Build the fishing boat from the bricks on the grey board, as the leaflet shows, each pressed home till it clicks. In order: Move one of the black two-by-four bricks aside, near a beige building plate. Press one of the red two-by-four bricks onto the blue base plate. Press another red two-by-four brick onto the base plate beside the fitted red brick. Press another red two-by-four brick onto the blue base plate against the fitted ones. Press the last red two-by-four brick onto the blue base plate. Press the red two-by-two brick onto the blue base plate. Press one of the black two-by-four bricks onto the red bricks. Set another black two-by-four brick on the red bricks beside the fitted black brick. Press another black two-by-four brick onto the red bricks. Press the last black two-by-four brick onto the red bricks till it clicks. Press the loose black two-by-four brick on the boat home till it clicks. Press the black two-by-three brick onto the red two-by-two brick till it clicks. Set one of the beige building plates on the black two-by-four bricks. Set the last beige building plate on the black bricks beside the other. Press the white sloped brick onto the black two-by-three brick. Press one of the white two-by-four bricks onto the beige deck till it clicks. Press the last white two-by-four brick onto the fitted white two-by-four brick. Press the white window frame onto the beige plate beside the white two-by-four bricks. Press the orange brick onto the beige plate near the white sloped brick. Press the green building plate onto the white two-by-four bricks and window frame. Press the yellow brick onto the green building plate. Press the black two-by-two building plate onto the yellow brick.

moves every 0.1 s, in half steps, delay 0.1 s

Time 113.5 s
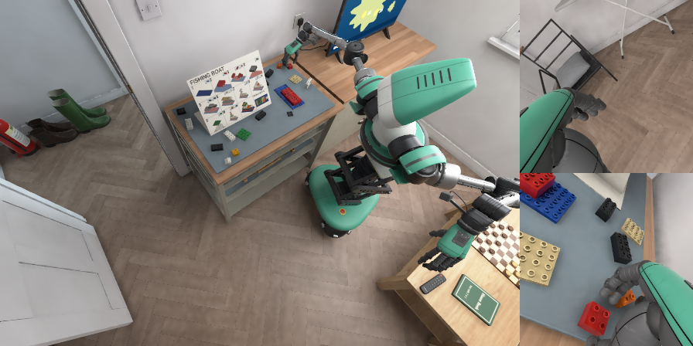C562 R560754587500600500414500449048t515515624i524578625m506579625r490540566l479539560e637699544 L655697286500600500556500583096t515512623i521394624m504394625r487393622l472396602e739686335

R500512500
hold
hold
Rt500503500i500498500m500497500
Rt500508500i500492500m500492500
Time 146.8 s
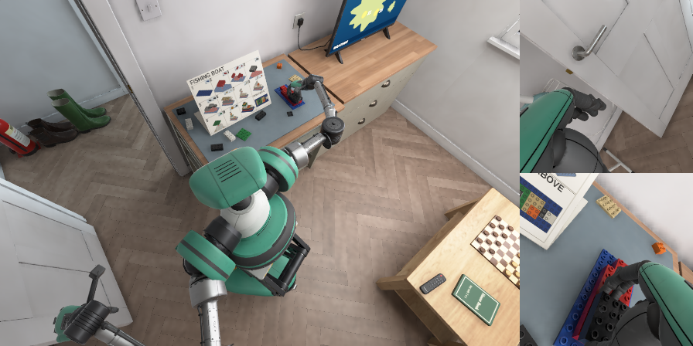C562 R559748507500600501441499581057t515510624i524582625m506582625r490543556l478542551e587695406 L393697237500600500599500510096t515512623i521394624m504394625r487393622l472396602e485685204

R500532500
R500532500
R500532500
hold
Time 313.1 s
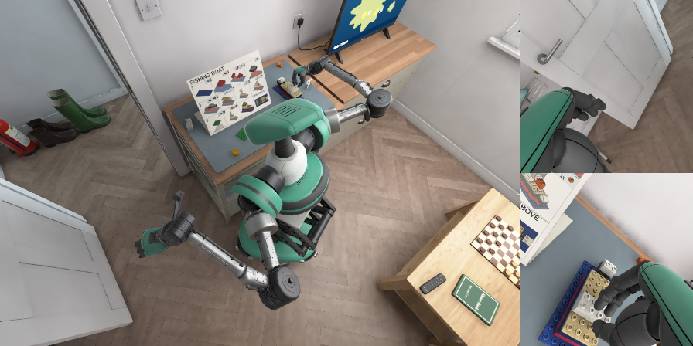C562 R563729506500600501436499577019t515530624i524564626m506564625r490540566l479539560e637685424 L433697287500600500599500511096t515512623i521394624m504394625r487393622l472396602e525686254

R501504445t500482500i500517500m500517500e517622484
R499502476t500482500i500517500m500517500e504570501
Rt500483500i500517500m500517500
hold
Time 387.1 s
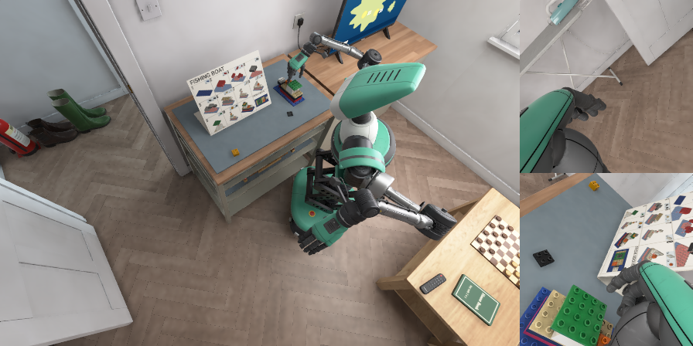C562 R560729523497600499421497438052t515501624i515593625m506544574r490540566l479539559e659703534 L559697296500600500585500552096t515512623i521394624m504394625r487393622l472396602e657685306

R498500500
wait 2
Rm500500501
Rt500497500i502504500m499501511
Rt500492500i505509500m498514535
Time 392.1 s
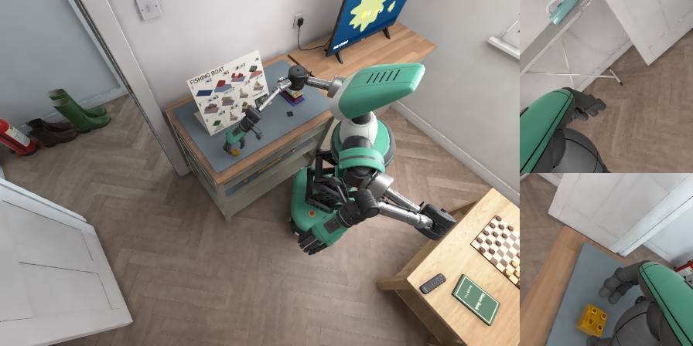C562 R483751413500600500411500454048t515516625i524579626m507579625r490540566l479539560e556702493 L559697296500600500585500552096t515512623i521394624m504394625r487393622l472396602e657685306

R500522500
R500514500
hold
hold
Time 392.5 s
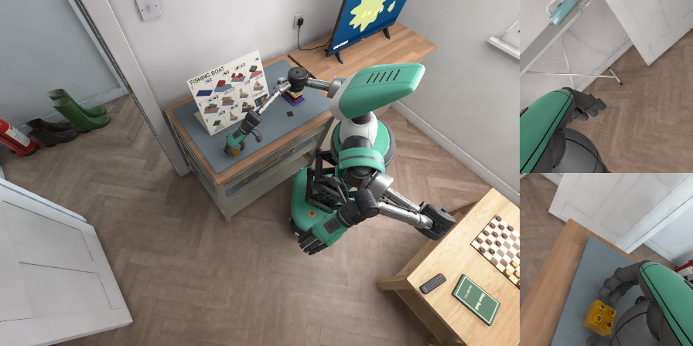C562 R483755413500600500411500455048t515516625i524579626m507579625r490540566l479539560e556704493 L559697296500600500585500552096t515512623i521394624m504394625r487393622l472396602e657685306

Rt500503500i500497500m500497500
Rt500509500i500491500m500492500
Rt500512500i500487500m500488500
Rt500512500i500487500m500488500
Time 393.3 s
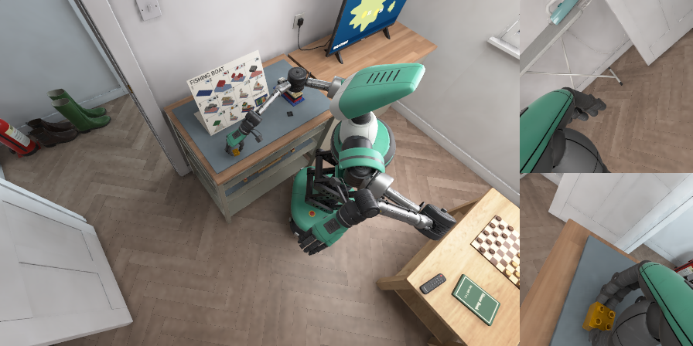C562 R483754413500600500411500455028t515525625i524567626m507568626r490540566l479539559e556704493 L559697296500600500585500552096t515512623i521394624m504394625r487393622l472396602e657685306

Rr500500497
R502492500t501514496i499492498m500493497r500500497l501500497
R502480500m500493498r500500497e500484502
R500464500r500500497l500500498
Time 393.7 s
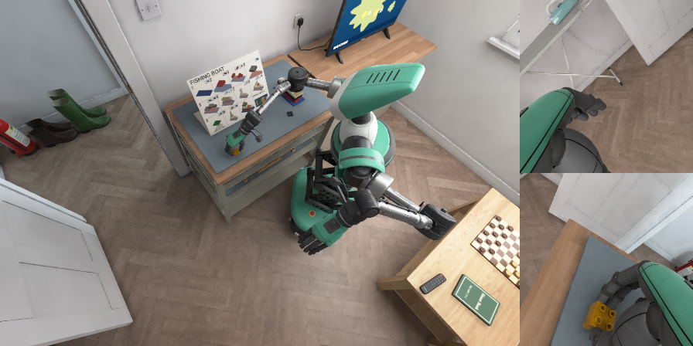C562 R483753413500600500411500455027t515526624i524567626m506568625r490540562l479539556e556702493 L559697296500600500585500552096t515512623i521394624m504394625r487393622l472396602e657685306

R500454500r500500497l500500498
R500466500
Rr500501497l500501498
hold
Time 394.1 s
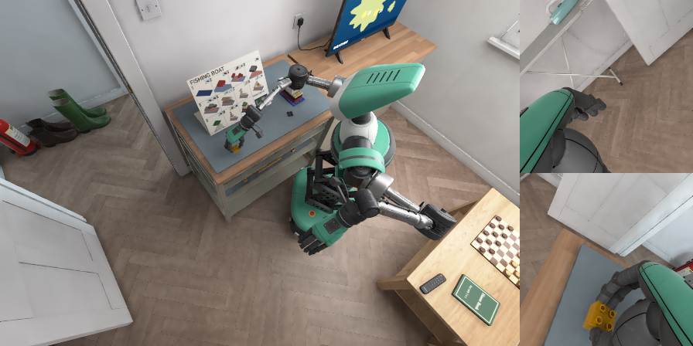C562 R483746413500600500411500455027t515526624i524567626m506568625r491540559l479540553e556700493 L559697296500600500585500552096t515512623i521394624m504394625r487393622l472396602e657685306

hold
R511482512r499501499l500501499
R522464528
R542456553500496500500
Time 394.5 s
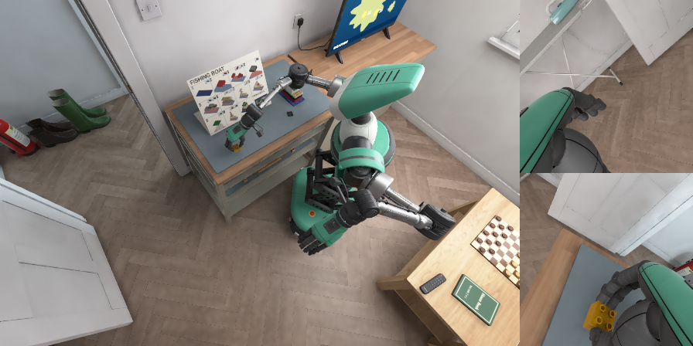C562 R485743416500600500411500455027t515526624i524567626m506568625r490541557l478541552e557698496 L559697296500600500585500552096t515512623i521394624m504394625r487393622l472396602e657685306

R559458576500494500500r500501499l500501499e545482587
R570454592500494500500e562482600
R578454600500494498500e574486599
R581452604500494498500e585486593
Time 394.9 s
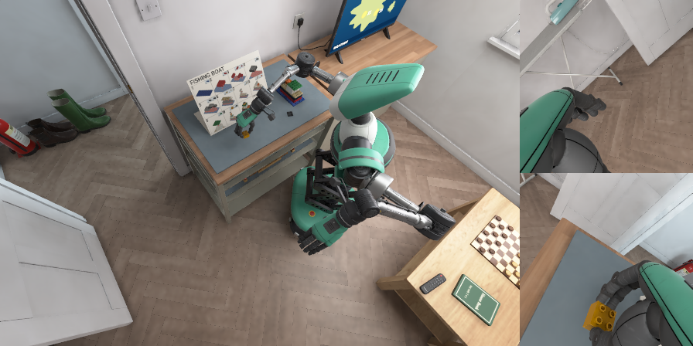C562 R501732437499600500413499450027t515526624i524567626m506568625r490542556l478542551e570695516 L559697296500600500585500552096t515512623i521394624m504394625r487393622l472396602e657685306

R581454604500494498500
R581456604500494498500
R583462603502492498500
R583470605502492498500
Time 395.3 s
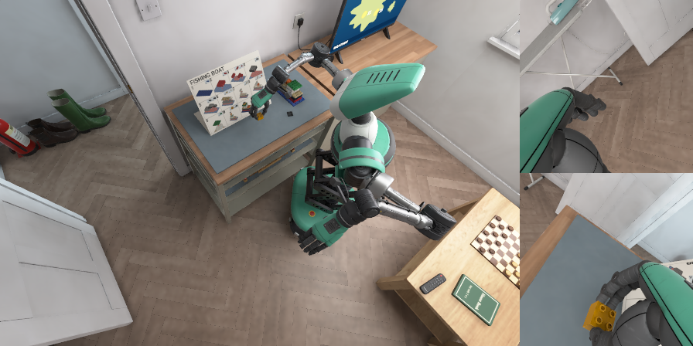C562 R518724459499600500416499446027t515526624i524567626m506568625r490542556l478542551e591694533 L559697296500600500585500552096t515512623i521394624m504394625r487393622l472396602e657685306

R584480609500494498500
R584490611500494498500
R586496611502494498500
R586498609502494498500
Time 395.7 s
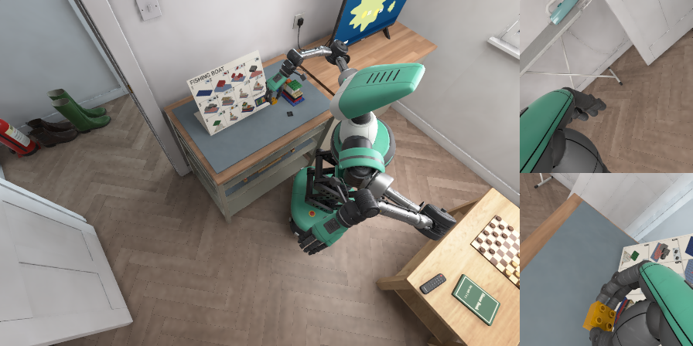C562 R536722483499600500418499443027t515526624i524567626m506568625r490542556l478542551e620697542 L559697296500600500585500552096t515512623i521394624m504394625r487393622l472396602e657685306

R586500609502492498500
R586500611500492498500e623516485
R586502609500494498500e613520474
R581504604500494498500e592520471
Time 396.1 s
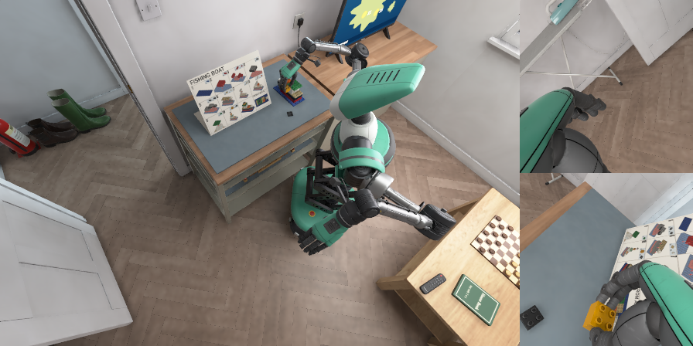C562 R552722503499600500420499440027t515526624i524567626m506568625r490542556l478542551e647701539 L559697296500600500585500552096t515512623i521394624m504394625r487393622l472396602e657685306

R572506593502494498500e574514470
R553516571e552514477
R534522544500496498500e532510485
R515514521e515500493
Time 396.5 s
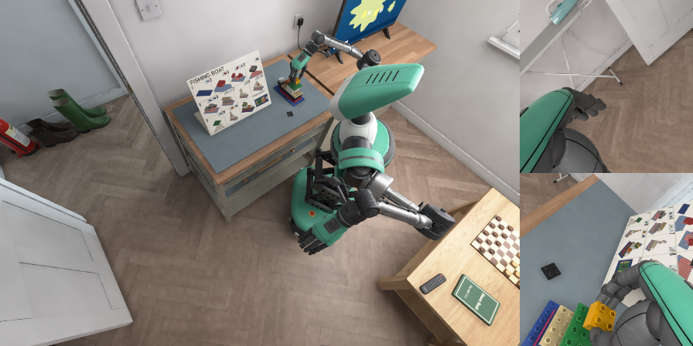C562 R564725519499600499423499436027t515526624i524567626m506568625r490542556l478542551e659704534 L559697296500600500585500552096t515512623i521394624m504394625r487393622l472396602e657685306

R506508507
hold
hold
R500502500502504510500t501517496i499490498m500491497r500501500
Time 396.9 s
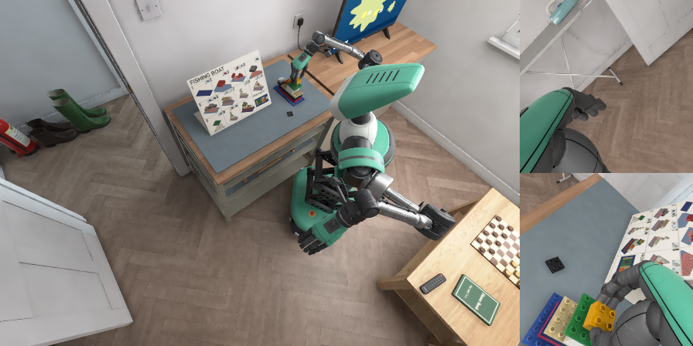C562 R564726519500600500423500436027t515526624i524567626m506568625r490542556l478542551e660703533 L559697296500600500585500552096t515512623i521394624m504394625r487393622l472396602e657685306

R500506500504508520500t502529490i498484495m499486494r500501501l501499501
R502512500503506516500t504538484i497480493m499481492r500501500
R500516500t505539484i497480493
R498516502m499481492l500500499
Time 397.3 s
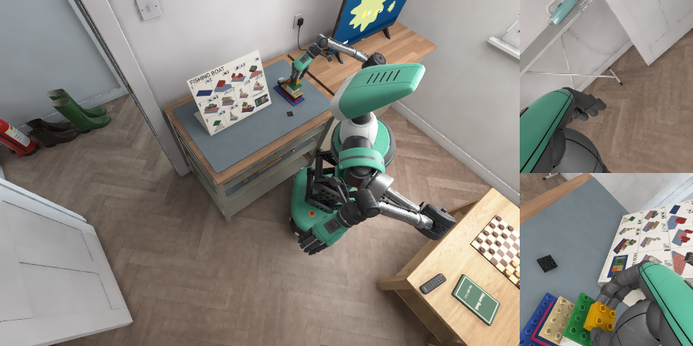C562 R563728519490600501421493439025t514526624i524566625m507567625r490543557l479541552e665705530 L559697296500600500585500552096t515512623i521394624m504394625r487393622l472396602e657685306

R500512500
R500506500
R500502500
hold
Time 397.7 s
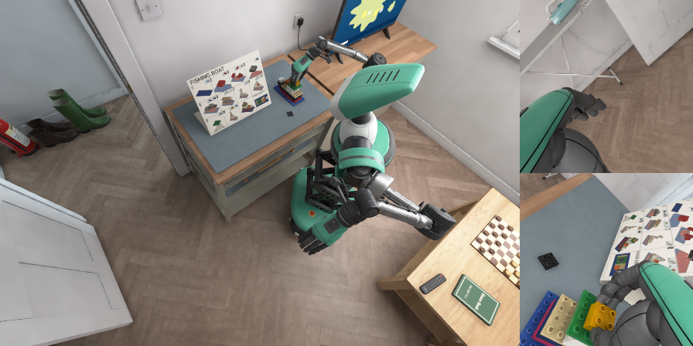C562 R563730519490600501421493439025t514526624i524566625m506567625r490543556l478541551e666705530 L559697296500600500585500552096t515512623i521394624m504394625r487393622l472396602e657685306

hold
R500502500
R498504500
R496504501
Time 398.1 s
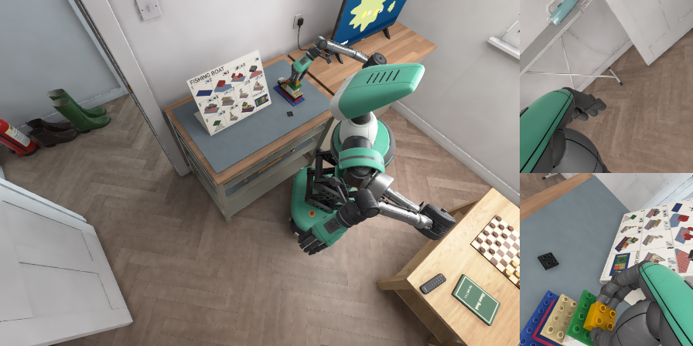C562 R563730519490599501421493439025t514526624i524566625m506567625r490543556l478541551e666705530 L559697296500600500585500552096t515512623i521394624m504394625r487393622l472396602e657685306

R492502502
R490504502
R490504502
R492502502501500494500
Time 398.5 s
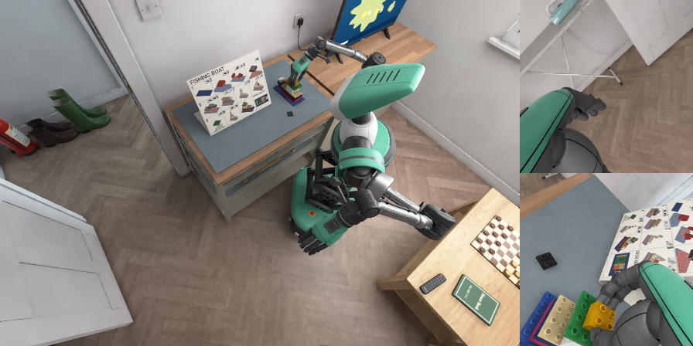C562 R562730519490600501421493439025t515526624i524566625m506567625r490543556l478541551e664704531 L559697296500600500585500552096t515512623i521394624m504394625r487393622l472396602e657685306

R494502501500500488500
R494504501499500486500
R494508501500500488500
R496516501498500492500
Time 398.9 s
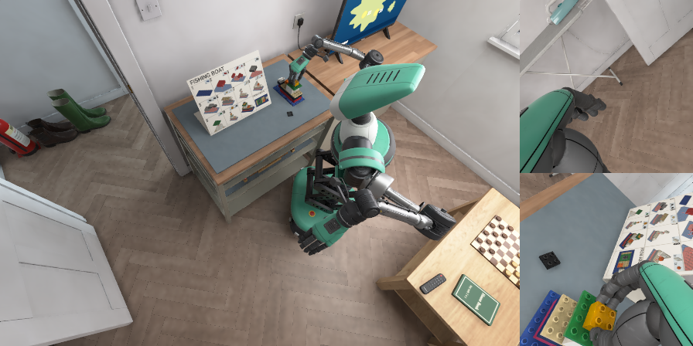C562 R561730519499600501421500439025t515526624i524566625m506567625r490543556l478541551e660702533 L559697296500600500585500552096t515512623i521394624m504394625r487393622l472396602e657685306

R498524502
R498528502
R498532502
R498532502
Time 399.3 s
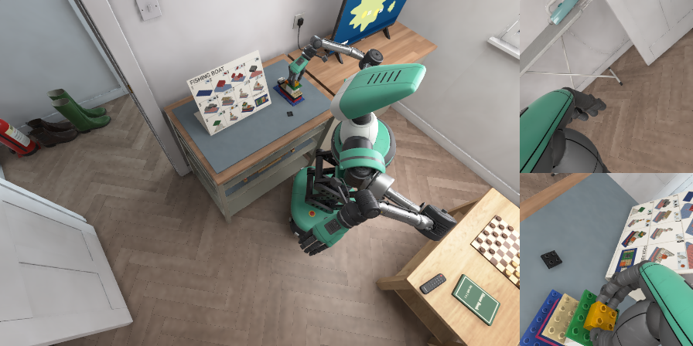C562 R561732519500600501421500439025t514525624i524565625m506566624r490543556l478541551e660702533 L560697295500600500585500552096t515512623i521394624m504394625r487393622l472396602e657685306

hold
R498530502499500496500
hold
hold
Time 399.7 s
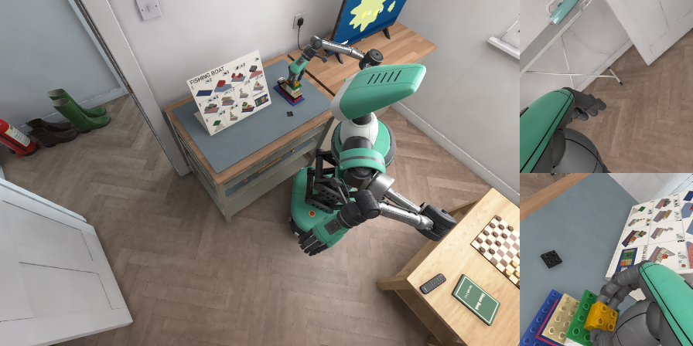C562 R561732519500600501420501439025t514525624i524565625m506565624r490543556l478541551e660702534 L560698295500600500585500552096t515512623i521394624m504394625r487393622l472396602e657685306

R501518504500500498500
R500508502500500500500
R500504502
R500502502t504531489i498486496m499487496
Rt501511498i499495499m500495499
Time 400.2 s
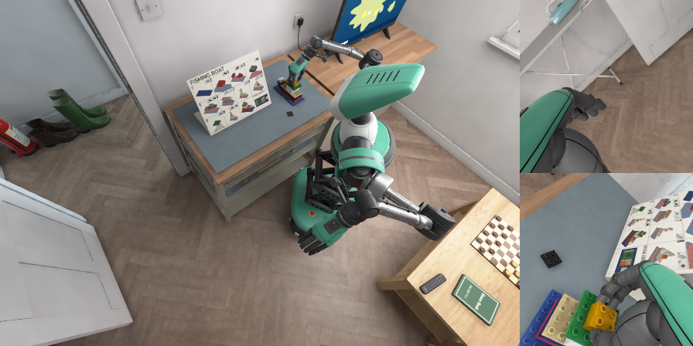C562 R561731519500600501420501439026t514525625i524565625m506566624r490543556l478541551e660702533 L559697296500600500585500552096t515512623i521394624m504394625r487393622l472396602e657685306

Rt500499500i500500499m500500499
Rt500499500i500501500m500501500
R500502502t500499500i500502500m500501500
Rt500498500i500502500m500502500
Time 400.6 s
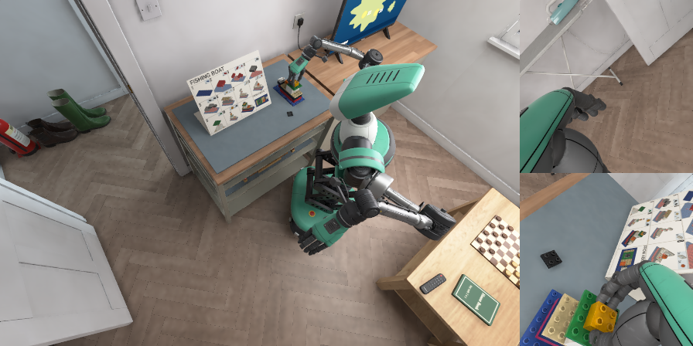C562 R561731519500600501420501439030t514523625i524567625m506568624r490543556l478541551e660702533 L559697296500600500585500552096t515512623i521394624m504394625r487393622l472396602e657685306

Rt500494500i500505500m500505500r500499501l500499501
Rt501496499i500505500m500507500r500500503l501498503
Rt501499499r500498506l501498505
Rt501501500m500501501r500499503
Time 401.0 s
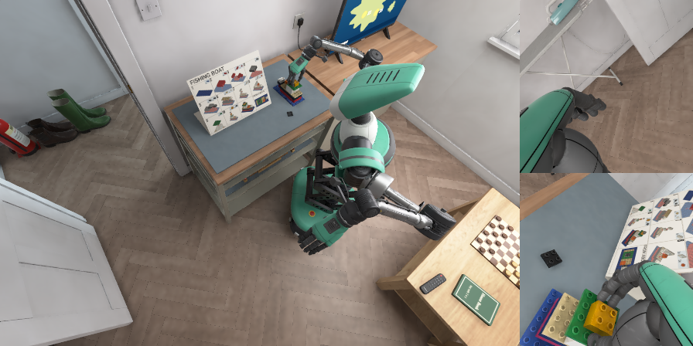C562 R561731519500600501420501440040t515519624i524573625m506575625r490542560l479539554e660702533 L559697296500600500585500552096t515512623i521394624m504394625r487393622l472396602e657685306

R500498500r500497504
R500488500t500501500r500498503l500500502
R500476498m500499500r500499503e493504504
R500466498r500500502l500500502e491508506
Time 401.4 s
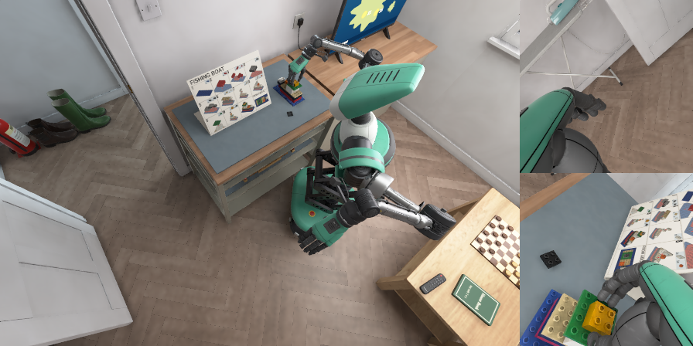C562 R561729519500600501420501439038t515520624i524573625m506574625r490539564l479539557e659702534 L559697296500600500585500552096t515512623i521394624m504394625r487393622l472396602e657685306

R500462500l500500502
R500474500r500501501
Rr500501501
hold
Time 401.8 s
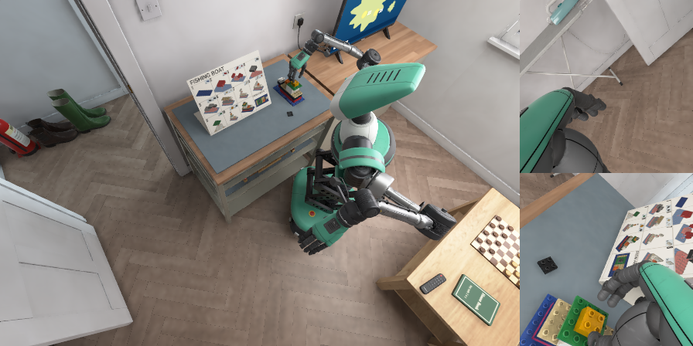C562 R561724519500600501420501440038t515520624i524573625m506573625r490540566l478539559e658703535 L559697296500600500585500552096t515512623i521394624m504394625r487393622l472396602e657685306

hold
Rt500499501i499502501m500499500
Rt500492502i498510502m499490495
Rt500481501i496521501m499478479
Rt500474499i495527498m500473461
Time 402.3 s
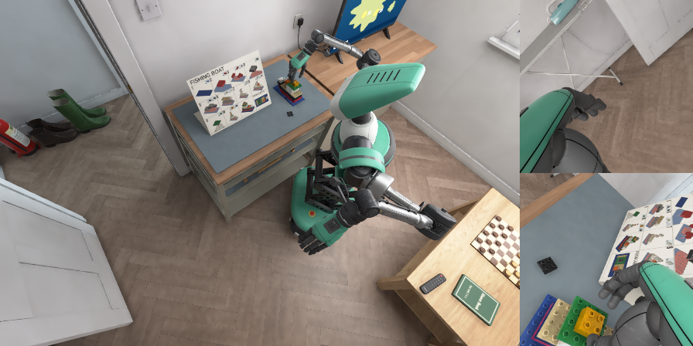C562 R561724519500600501420501440046t515512626i522584627m505561617r490540566l478539559e658703535 L559697296500600500585500552096t515512623i521394624m504394625r487393622l472396602e657685306

Rt500476497i494521496m501482458
Ri495511497m501494473
Rm501498491
Rm500500497
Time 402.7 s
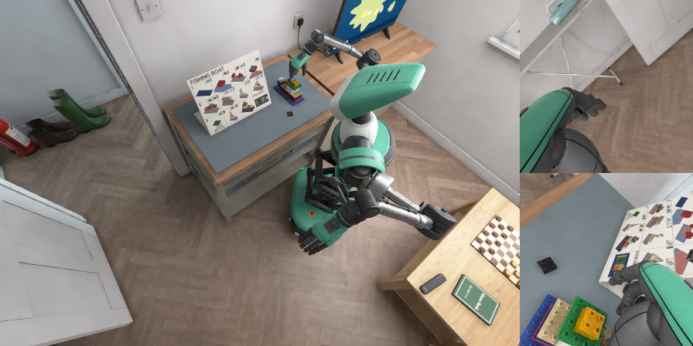C562 R561724519500600501420501440071t515488623i515606624m506543577r490540566l478539559e658703535 L559697296500600500585500552096t515512623i521394624m504394625r487393622l472396602e657685306

hold
Rm500501498
R499500496498496500500t500508502i500492502
R496500472498482500500t500513502i500486502
R493500444500466500500t500515500i500484498
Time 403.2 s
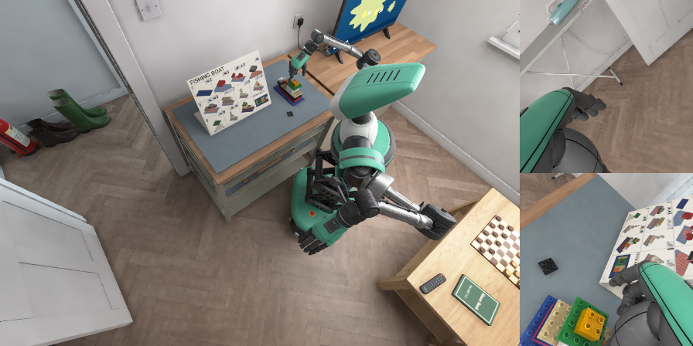C562 R561724517500600501424500435061t515495625i515597626m506544574r490540566l478539559e657703535 L559697296500600500585500552096t515512623i521394624m504394625r487393622l472396602e657685306

R490500414500448500500t500511496i500489493
R488502392500434500500t500508491i500490486
R485520380500424500500t501511484i501489485
R487542386498420498500t501510486i501489490
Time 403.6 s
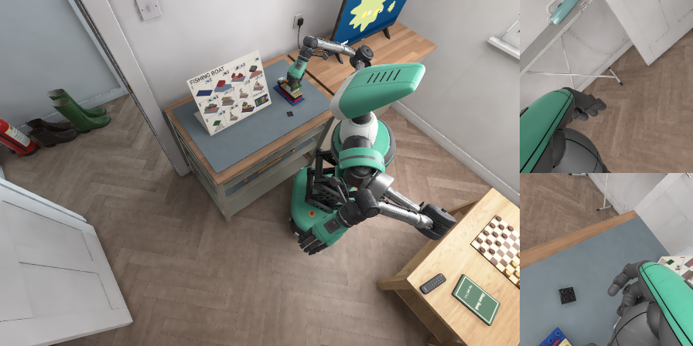C562 R559726495500600501461501408036t516510616i516579612m506544574r490540566l478539559e643700540 L559697296500600500585500552096t515512623i521394624m504394625r487393622l472396602e657685306

R490574424498422498500t501512491i501490496
R495596466498430500500t501511496i501494499
R500590490500444500500t501506499i501495500
R502564498500460500500t500505500
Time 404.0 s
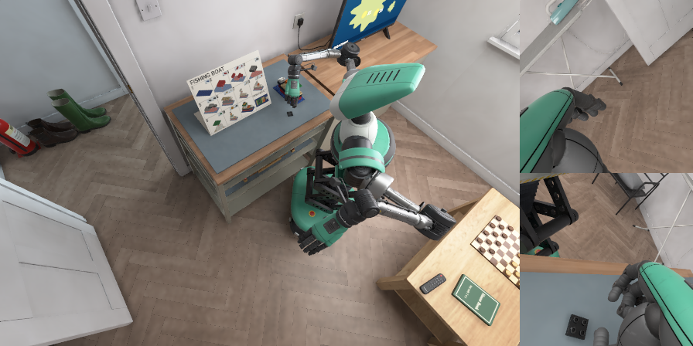C562 R558743485500600500512500401018t517524606i517570608m506544574r490540566l478539559e627700542 L559697296500600500585500552096t515512623i521394624m504394625r487393622l472396602e657685306

R502532500500478500500t500501499i501495498m500500499r500500499
R500510500t499497500i500497500m500499500r499500500
Rt500501500m500499500
Rt500503499i500497499
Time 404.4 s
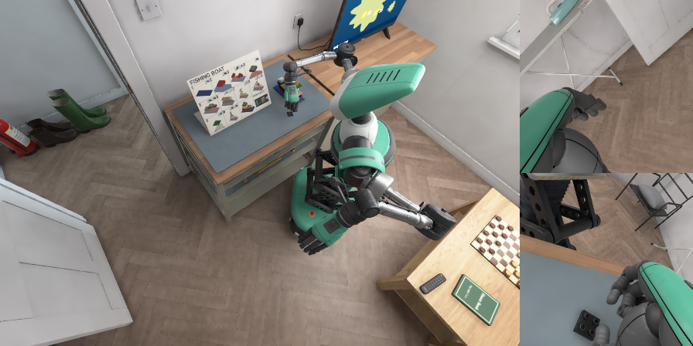C562 R558747485500600500522500402016t517524606i518566608m506543574r490540566l478539559e624700542 L559697296500600500585500552096t515512623i521394624m504394625r487393622l472396602e657685306

R500502500t501502500i500501500m500501500r500500501
R496512503498500500500t500502500i500498500m500501500r501500500
R495524503i500501501
R495534503498500500500t500501500
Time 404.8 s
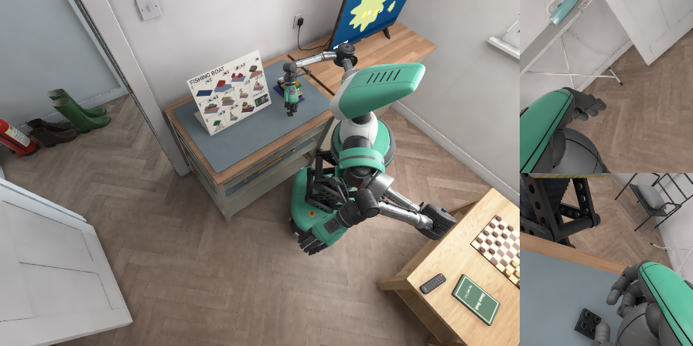C562 R557751485500600499522499402012t517528606i518565608m506544574r490540566l478539559e624701542 L559697296500600500585500552096t515512623i521394624m504394625r487393622l472396602e657685306

R496538503
R498538502
R500532500
R500524500
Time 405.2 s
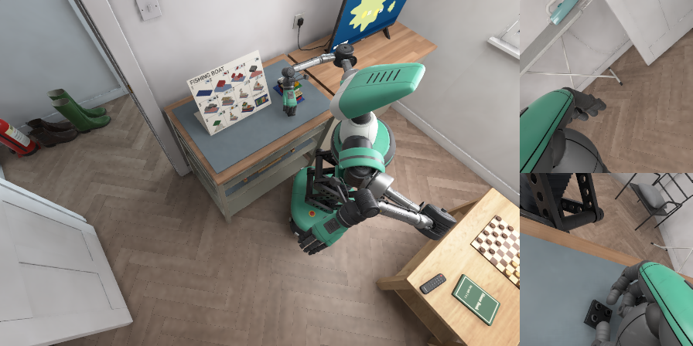C562 R557759485500600498522498402012t517528606i518566608m506544574r491540566l478539559e623702542 L559697296500600500585500552096t515512623i521394624m504394625r487393622l472396602e657685306

R500518500
hold
hold
R500504502t501503501i500498501
Rt500504501i500496501
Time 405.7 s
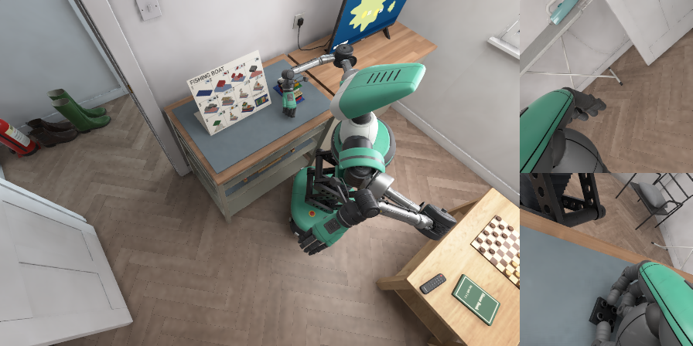C562 R557760485500600498522498402012t517528606i518565607m506544574r491540566l478539559e623702542 L559697296500600500585500552096t515512623i521394624m504394625r487393622l472396602e657685306

Rt500504501
Ri499501500
R500506502t501503498i501497498m500500499
Rt501507497i501493497m500500497r500500497l501501498
